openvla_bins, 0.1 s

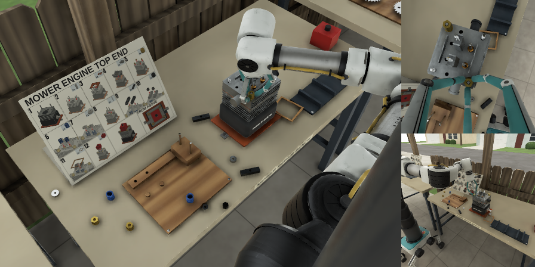R 150 -119 1143, 7 41 91, 53 76 -39, 17, tips 0 -13 199, 13 7 199, -16 8 200. Base. Camera 1024, 0 -62 -79

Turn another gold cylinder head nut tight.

128 128 128 128 129 131 3 128 128 128 128 128 128 128 128 128 128 128 128
